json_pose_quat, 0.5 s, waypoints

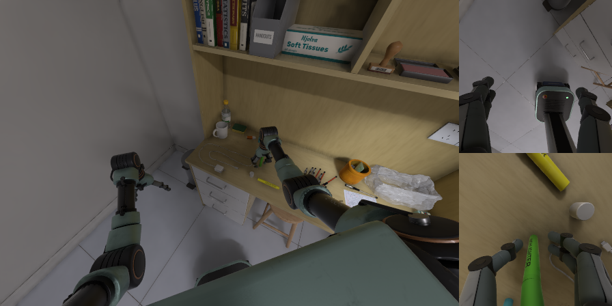R 591 -348 792, 2 -1 -100, 0 100 -1, 40, tips 0 -29 146, 12 28 147, -12 28 147. L 542 239 843, 0 0 -100, 0 -100 0, 126, tips 0 75 145, 12 -74 147, -12 -74 147. Camera 124 -19 1513, 63 -19 -76, -28 -96 0
{"right": {"position": [0.591, -0.348, 0.792], "rotation": [0.009, 0.001, 1.000, -0.003], "gripper": 0.040, "thumb": [0.000, -0.029, 0.146], "index": [0.012, 0.028, 0.147], "middle": [-0.012, 0.028, 0.147]}, "left": {"position": [0.542, 0.239, 0.843], "rotation": [0.000, 1.000, 0.000, 0.000], "gripper": 0.126, "thumb": [0.000, 0.075, 0.145], "index": [0.012, -0.074, 0.147], "middle": [-0.012, -0.074, 0.147]}}

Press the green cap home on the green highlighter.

{"right": {"position": [0.585, -0.347, 0.778], "rotation": [0.000, 0.002, 1.000, -0.001], "middle": [-0.012, 0.028, 0.146]}, "left": {"position": [0.544, 0.238, 0.842], "rotation": [-0.001, 1.000, 0.000, -0.001]}}
